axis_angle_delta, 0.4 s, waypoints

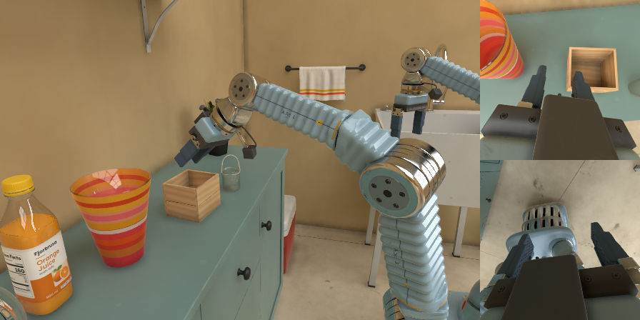R 424 -203 153, 0 0 -100, 0 -100 0, 94. L 467 511 182, 55 47 -69, 53 -84 -14, 43. Camera -240 734 418, 85 -43 -32, -46 -89 -3

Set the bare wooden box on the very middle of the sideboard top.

right position: 0.0 0.0 0.0; rotation: 0.86 -0.50 -0.13 0.1
left position: 8.4 -9.9 -5.8; rotation: -0.72 -0.43 0.55 10.1
